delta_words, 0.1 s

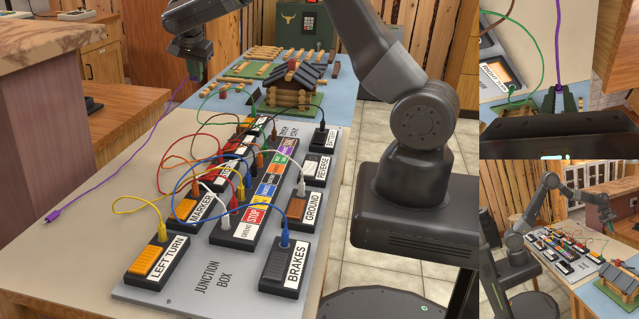R -129 365 1225, 3 94 35, -92 -11 37, 13. Base. Camera 532, 0 46 89, 100 0 0

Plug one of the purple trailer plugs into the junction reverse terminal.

R right 42 up 15 near 40 tipnear 12 cw 1 tipleft 5 close 13 B500500500
